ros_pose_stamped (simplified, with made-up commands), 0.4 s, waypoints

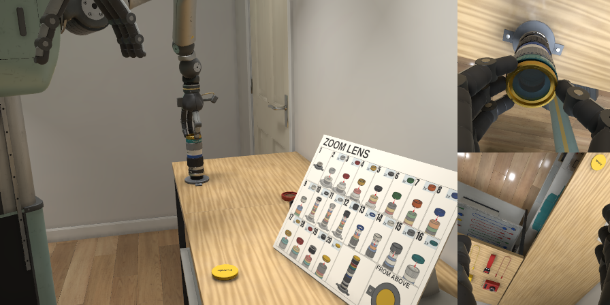R 515 45 1348, 0 0 -100, 0 100 0, 126, tips 0 -75 145, 23 74 147, 0 74 147, -23 74 147. L -129 680 1025, -1 0 -100, 94 -33 -1, 46, tips 0 30 144, 23 -24 146, 0 -34 147, -23 -27 146. Base. Camera 1231 -270 1363, -75 61 -24, 64 77 -5
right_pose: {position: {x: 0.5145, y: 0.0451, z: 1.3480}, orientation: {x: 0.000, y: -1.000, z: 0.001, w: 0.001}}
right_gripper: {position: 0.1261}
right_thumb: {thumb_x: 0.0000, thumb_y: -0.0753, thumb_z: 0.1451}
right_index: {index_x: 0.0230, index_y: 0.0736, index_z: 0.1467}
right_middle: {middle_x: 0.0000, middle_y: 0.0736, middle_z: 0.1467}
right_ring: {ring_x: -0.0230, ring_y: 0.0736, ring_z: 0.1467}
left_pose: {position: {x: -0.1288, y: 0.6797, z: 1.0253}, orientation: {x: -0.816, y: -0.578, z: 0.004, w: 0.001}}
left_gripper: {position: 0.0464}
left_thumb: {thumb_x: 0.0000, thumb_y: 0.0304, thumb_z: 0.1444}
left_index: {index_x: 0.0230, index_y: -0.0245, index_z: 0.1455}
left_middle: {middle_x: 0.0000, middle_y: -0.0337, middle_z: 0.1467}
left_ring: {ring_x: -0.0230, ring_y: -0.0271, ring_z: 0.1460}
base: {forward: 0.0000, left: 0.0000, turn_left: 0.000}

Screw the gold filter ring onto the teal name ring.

right_pose: {position: {x: 0.5147, y: 0.0452, z: 1.3480}, orientation: {x: 0.000, y: -1.000, z: 0.001, w: 0.001}}
left_pose: {position: {x: -0.1283, y: 0.6791, z: 1.0293}, orientation: {x: -0.816, y: -0.577, z: -0.009, w: 0.001}}
left_gripper: {position: 0.0317}
left_thumb: {thumb_x: 0.0000, thumb_y: 0.0100, thumb_z: 0.1382}
left_index: {index_x: 0.0230, index_y: -0.0188, index_z: 0.1443}
left_middle: {middle_x: 0.0000, middle_y: -0.0160, middle_z: 0.1435}
left_ring: {ring_x: -0.0230, ring_y: -0.0178, ring_z: 0.1440}
base: {forward: 0.0001, left: 0.0000, turn_left: 0.000}
